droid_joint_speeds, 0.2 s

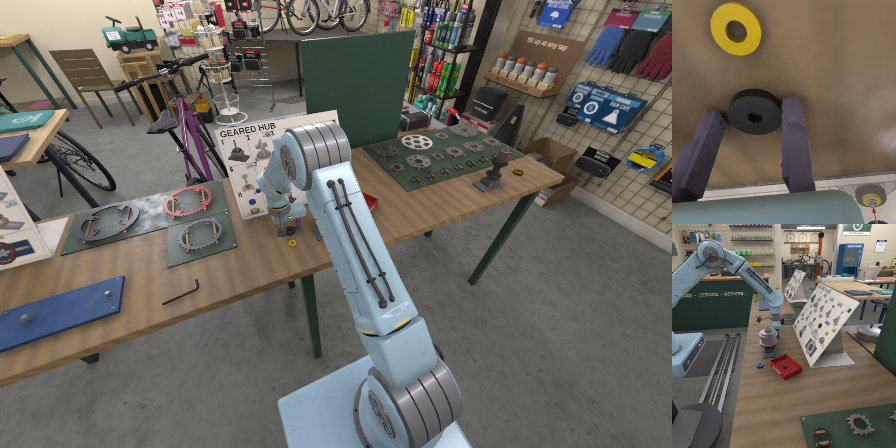R joints -4 47 4 90 -17 51 -4, 629 65 14, 0 1 -100, 0 100 1, 46. Torso joints 531. Camera 14 151 641, 65 -29 -71, -41 -91 0

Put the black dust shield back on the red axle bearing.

[0.01, 0.00, 0.00, 0.00, 0.00, 0.00, -0.01, 0.91, 0.000]
